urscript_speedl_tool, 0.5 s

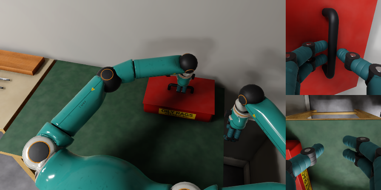R 339 779 497, 2 100 9, -20 10 -97, 28, tips 0 -23 145, 12 22 146, -12 22 147. L 187 804 765, 6 91 40, 17 -40 90, 13, tips 0 14 145, 12 -16 147, -12 -16 146. Base. Camera 924, 1 75 66, 100 -1 0

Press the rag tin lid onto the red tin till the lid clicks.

speedl(in_tool([0.000, 0.000, 0.000, 0.00, 0.00, 0.00]), a=5) # right
rq_move(198) # right
set_thumb([0.000, 0.000, 0.000]) # right
set_index([0.000, 0.000, 0.000]) # right
set_middle([0.000, 0.000, 0.000]) # right
speedl(in_tool([0.035, -0.040, -0.114, 0.00, 0.00, 0.00]), a=5) # left
rq_move(155) # left
set_thumb([0.000, 0.036, 0.002]) # left
set_index([0.000, -0.032, 0.000]) # left
set_middle([0.000, -0.029, 0.001]) # left
set_base([0.000, 0.000, 0.000])
